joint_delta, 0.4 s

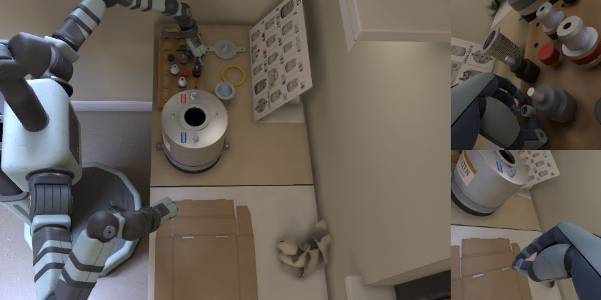R joints 159 78 67 133 78 -26 -60, 360 -264 1048, 0 0 -100, 83 56 0, 0, tips 13 37 104, 14 46 105, 5 37 57, -8 35 50. L joints 111 56 34 70 18 -44 -110, 533 396 796, -1 -1 -100, -54 84 0, 14, tips 14 -21 91, 14 -57 91, 5 -36 62, -8 -34 55. Torso joints 655. Base. Camera 372 -599 2264, 14 38 -91, 99 -14 9

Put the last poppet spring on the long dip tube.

R500500500500500500500501t500502499i500497499m500500500r500500500 L499497498496499493496491t500494500i500508500m500499499r500500499 B500500500
